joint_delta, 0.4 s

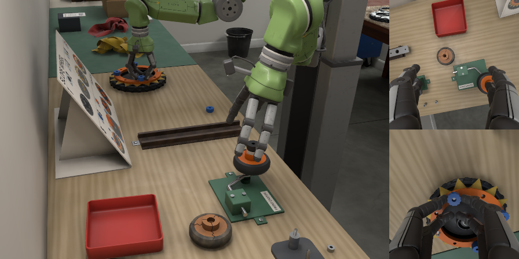R joints 8 -2 21 80 138 122 152, 464 -250 873, 0 0 -100, 93 -37 0, 21, tips 18 -18 147, 18 19 146, -18 10 144, -18 -7 144. L joints 55 12 11 101 138 147 149, 398 527 1030, 32 -1 -95, -26 -96 -8, 126, tips 18 74 147, 18 -74 147, -18 -74 147, -18 74 147. Torso joints 847. Base. Camera 706 1192 1438, -26 -84 -48, -96 29 1

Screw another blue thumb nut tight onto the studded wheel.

R499498495509497505583504t500497500i500503500m500501500r500499500 B500500500
